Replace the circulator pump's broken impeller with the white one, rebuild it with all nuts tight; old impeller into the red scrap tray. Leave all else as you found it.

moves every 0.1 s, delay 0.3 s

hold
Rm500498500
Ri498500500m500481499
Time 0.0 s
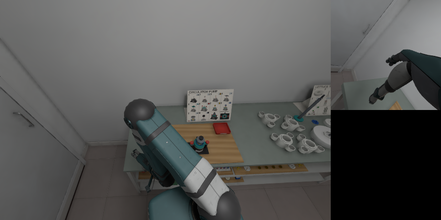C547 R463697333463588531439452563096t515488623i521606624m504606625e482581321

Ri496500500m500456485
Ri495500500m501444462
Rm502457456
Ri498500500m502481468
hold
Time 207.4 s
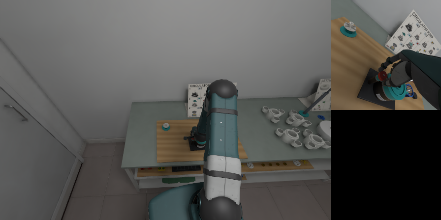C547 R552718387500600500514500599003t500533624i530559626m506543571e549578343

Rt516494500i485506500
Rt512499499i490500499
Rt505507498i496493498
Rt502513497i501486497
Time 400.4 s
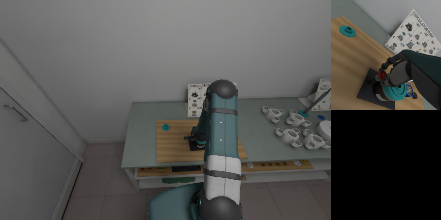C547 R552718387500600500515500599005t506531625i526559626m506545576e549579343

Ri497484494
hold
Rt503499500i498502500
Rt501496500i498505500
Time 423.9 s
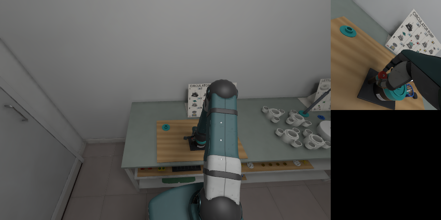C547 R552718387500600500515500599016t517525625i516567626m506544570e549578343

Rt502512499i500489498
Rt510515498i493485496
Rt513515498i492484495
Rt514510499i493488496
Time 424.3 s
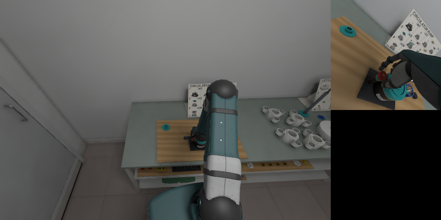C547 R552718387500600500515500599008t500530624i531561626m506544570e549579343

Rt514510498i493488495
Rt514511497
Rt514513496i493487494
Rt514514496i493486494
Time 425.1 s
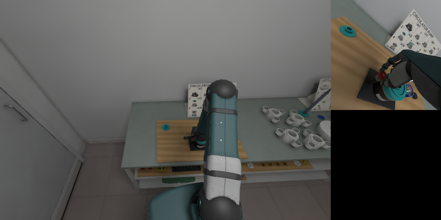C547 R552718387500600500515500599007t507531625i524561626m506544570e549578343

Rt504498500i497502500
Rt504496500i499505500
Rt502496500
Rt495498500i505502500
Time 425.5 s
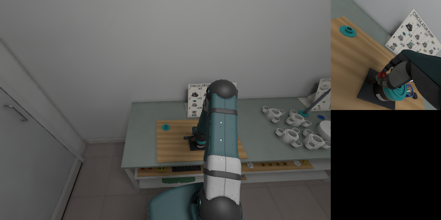C547 R552718387500600500514500599010t514529625i516563626m506544570e549579343

Rt487502500i511498500
Rt484506500i515494500
Rt488508499i511492499
Rt497510499i503491498
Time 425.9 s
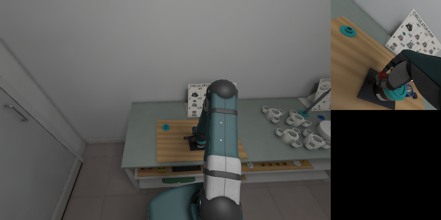C547 R552718387500600500515500599016t515525625i516567626m506544570e549579343

Rt507514499i495487497
Rt513516498i492484495
Rt514510499i493487496
Rt514509498
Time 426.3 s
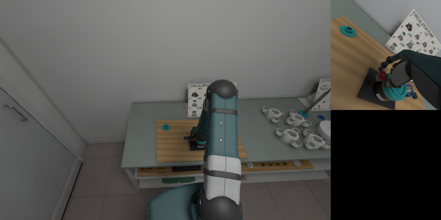C547 R552718387500600500515500599005t500532624i530559625m506544570e549578343

Rt515510498i493488495
Rt515511497
Rt516513496i493487494
Rt516514495i493486494
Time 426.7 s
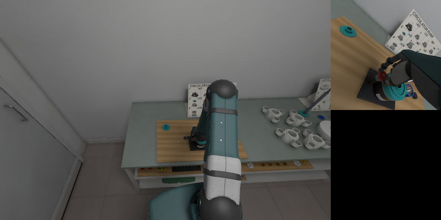C547 R552718387500600500515500599002t502534624i528558626m506544570e549578343

Rt516515495
Ri495485494
Rt514518495
Rt510499500i496502500
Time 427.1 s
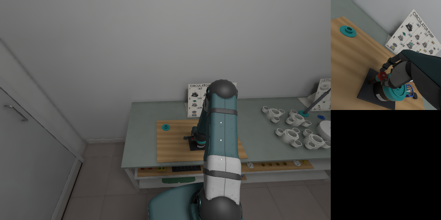C547 R552718387500600500514500599006t505531624i523560626m506544570e549579343

Rt509496500i498505500
Rt508495500i499505500
Rt500497500i503503500
Rt490500500i509500500
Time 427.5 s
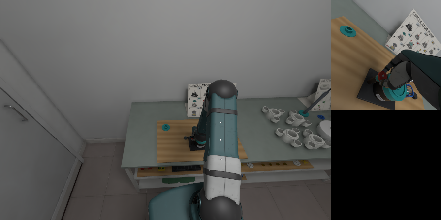C547 R551718387500600500514500599009t509529624i516563626m506544570e549579343

Rt485505500i514496500
Rt485508500i513493500
Rt494509500i507491499
Rt504512499i498488497
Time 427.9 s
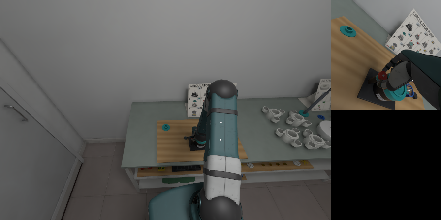C547 R552718387500600500515500599016t513524624i518567626m506544570e549579343

Rt511515498i492484495
Rt514511499
Rt514510499
Rt515510498i494488495
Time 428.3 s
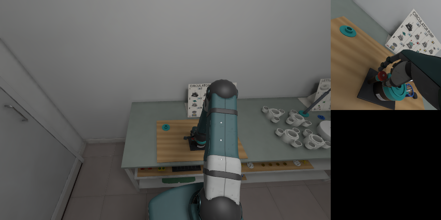C547 R552718387500600500515500599003t501534624i530558625m506544570e549578343

Ri493488495
Rt514513496i492487494
Rt514514495
Rt515515495i494486494
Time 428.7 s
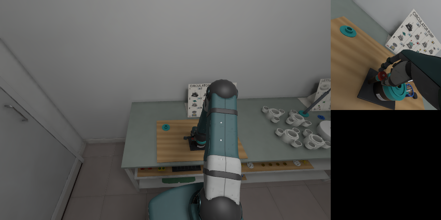C547 R552718387500600500515500599003t504533625i528558626m506544570e549578343

Rt515516494
Ri497484494
Rt510499500i496501500
Rt509497500i497504500
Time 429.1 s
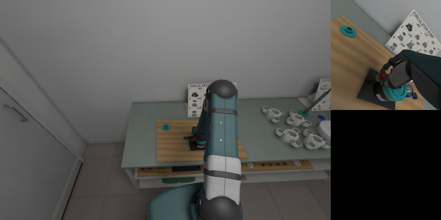C547 R552718387500600500514500599007t506531624i521561626m506544570e549579343

Rt508496500i497506500
Rt501497500i500503500
Rt493499500i507501500
Rt486503500i513497500
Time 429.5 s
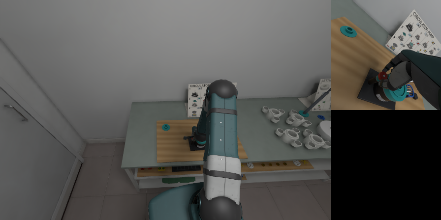C547 R551718387500600500514500599013t513527624i516565626m506544570e549579343

Rt485507500i515493500
Rt490508500i510492499
Rt500511500i501490498
Rt509515499i494486496
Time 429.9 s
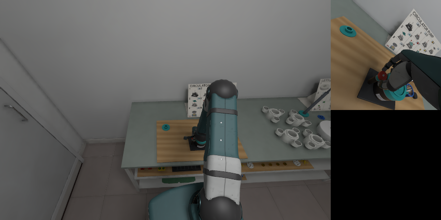C547 R552718387500600500515500599015t509525624i522567626m506544570e549579343

Rt512516498i491484495
Rt514510499i493488496
Rt514510498
Ri493488495
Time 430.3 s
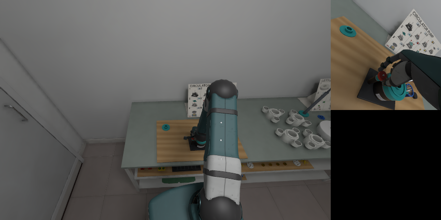C547 R552718387500600500515500599001t502535624i530557625m506544570e549579343

Rt515511496i493488494
Rt516512496i493487494
Rt517513495i494487494
Rt517515495i494486494
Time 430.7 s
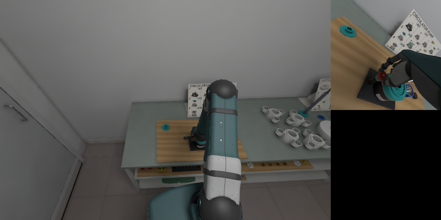C547 R552718387500600500514500599003t502534624i526558626m506544570e549578343

Rt518515496
Ri497485495
Rt513513497i500487496
Rt511503499i499497499
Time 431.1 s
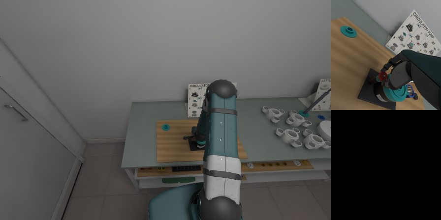C547 R551718387500600500514500599007t503531623i519561626m506544570e549579343

Rt511495501i498505500
Rt511494501i498506500
Ri499504500
Rt501498500i500502500
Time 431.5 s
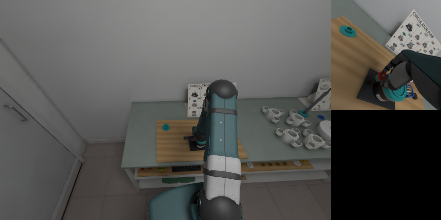C547 R551718387500600500514500599010t507529623i516563626m506544570e549579343

Ri501501500
Ri499500500
Ri500501500m500500501
Rt499501500i500501499m500499503
hold
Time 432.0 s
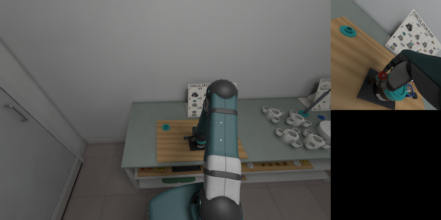C547 R552718387500600500515500599017t516524624i515568626m506544570e549579343

R500497500t499495500i500506500m500500502
R500489500i500506500m500501501
R500480500
R500470499
R500463500
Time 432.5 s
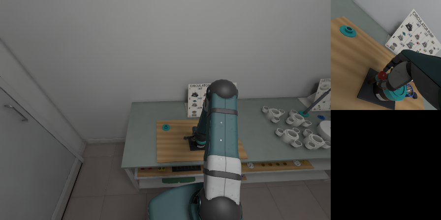C547 R552718387500600500515500599017t515524624i515569625m507543573e549578343

R500461500
R502465499
R507473495500502500500
R515482490500504500500
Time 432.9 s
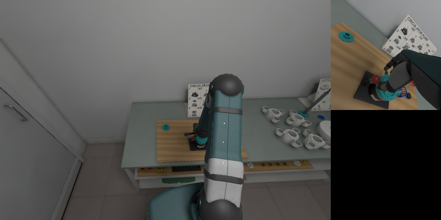C547 R552706387500600500515500599025t515519624i515574625m507544574e548568337

R525491483500507500500
R533498477500509500500
R539501473499511500500
R543501471499512500500
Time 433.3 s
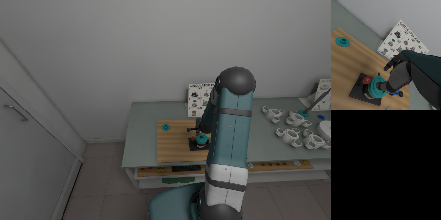C547 R555694385500600500518500598025t515519624i515574625m507544574e549558328

R544505470500513500500
R540514472500512500500
R532529479500509500500
R522541486500506499500
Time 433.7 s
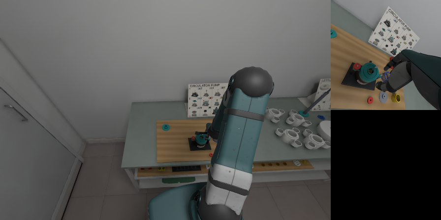C547 R570694374500600500533500595025t515519624i515574625m507544574e557556324

R512545492
R505544496500501500500
R501542499
R501539500500500500500
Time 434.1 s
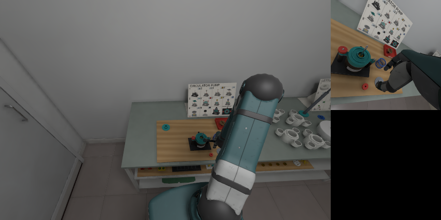C547 R583705365500600500545500589025t515519624i515574625m507544574e568564328

R501530500
R500519499
R500509499
hold
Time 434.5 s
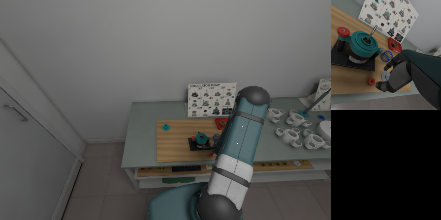C547 R584723364500600500546500589025t515519624i515574625m507544574e574582337

R500500500
hold
R500502500
R500508500
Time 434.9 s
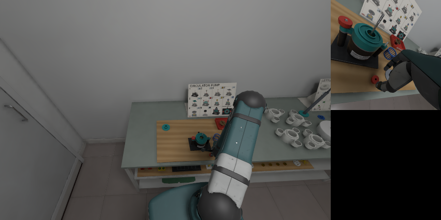C547 R584728364500600500546500589025t515519624i515574625m507544574e575587339

R500515499
R500521499
R500522500
R500517500
R500510500
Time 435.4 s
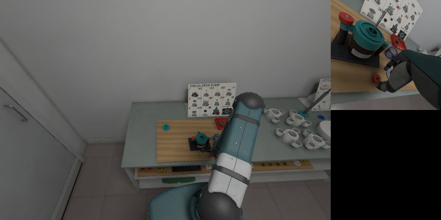C547 R584731364500600500546500589025t515519624i515574625m507544574e575590340

R500505500
hold
hold
Rt501503500i500498500
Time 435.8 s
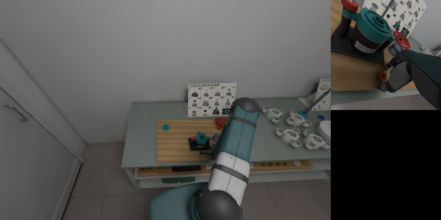C547 R584738364500600500546500589025t515519624i515574625m507544574e576598342

Rt501505500i500496500
Rt500505500i500496500
Rt500504500i500496500
Rt500504500i500496500
Rt500504500i500496500
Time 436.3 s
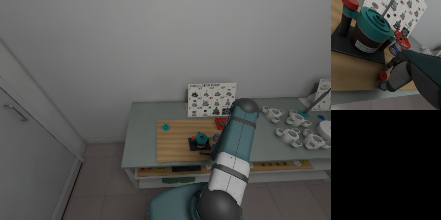C547 R584739364500600500546500589021t515522624i515572625m507544574e576598342

Rt500504500i500496500
Rt500504500i500495500
Rt500504500
Rt500502499i500498499
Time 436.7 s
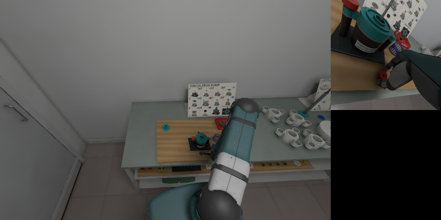C547 R584739364500600500546500589014t515527624i515567625m507544574e576598342

Rt500506498i501494498m500500498
Rt500509497i501491497m500500497
Ri501491498m500500497
Rt501509498i501491498m500500497
Rm500500497
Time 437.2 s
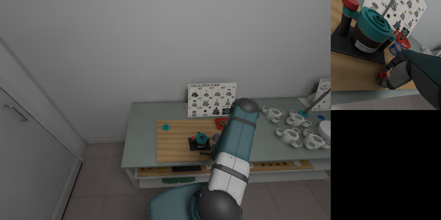C547 R584739364500600500546500589011t515528624i515565625m507544574e576598342

Rm500500497
Rm500500497
hold
Rm500500497
